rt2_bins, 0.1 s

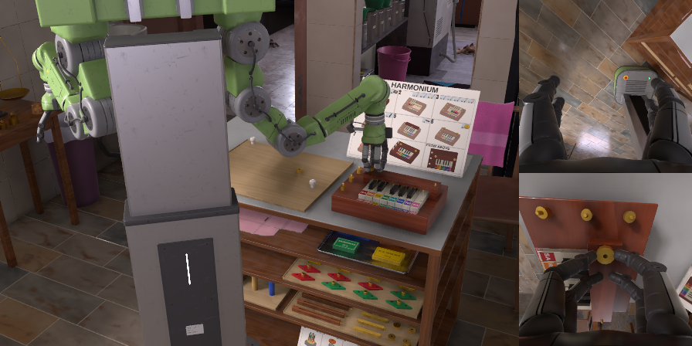R 174 -615 895, -4 -6 -100, 80 -59 0, 22, tips 18 -19 146, 18 19 147, -18 12 144, -18 -11 144. L 398 348 1011, 0 0 -100, 0 -100 0, 126, tips 18 74 147, 18 -74 147, -18 -74 147, -18 74 147. Base. Camera -1388 -15 1715, 88 -13 -45, -16 -99 -4

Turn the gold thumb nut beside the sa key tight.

0 127 131 128 128 128 83 242 129 130 128 127 126 127 128 126 127 128 131 127 128 128 128 128 128 128 0 128 128 128 128 128 128 128 128 128 128 128 128 128 128 128
